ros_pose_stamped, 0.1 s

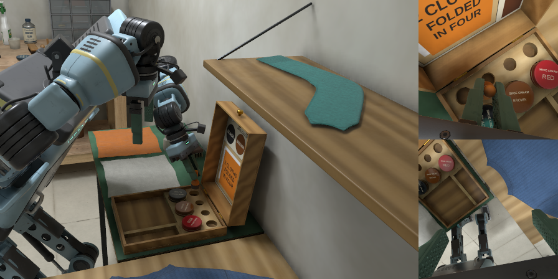R 432 -249 399, 0 0 -100, 0 -100 0, 110. L 537 26 118, 47 -19 -86, -38 -93 0, 13. Base. Camera 621 -1094 799, -4 90 -44, 100 7 6
right_pose: {position: {x: 0.4322, y: -0.2486, z: 0.3994}, orientation: {x: -1.000, y: 0.000, z: -0.001, w: 0.001}}
right_gripper: {position: 0.1100}
left_pose: {position: {x: 0.5366, y: 0.0260, z: 0.1185}, orientation: {x: 0.947, y: -0.187, z: 0.258, w: 0.049}}
left_gripper: {position: 0.0129}
base: {forward: 0.0000, left: 0.0000, turn_left: 0.000}

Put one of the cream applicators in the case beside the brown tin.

right_pose: {position: {x: 0.4321, y: -0.2487, z: 0.3990}, orientation: {x: -1.000, y: 0.000, z: -0.001, w: 0.002}}
left_pose: {position: {x: 0.5592, y: -0.0133, z: 0.1124}, orientation: {x: 0.949, y: -0.177, z: 0.258, w: 0.046}}
left_gripper: {position: 0.0102}
base: {forward: -0.0003, left: 0.0000, turn_left: 0.000}
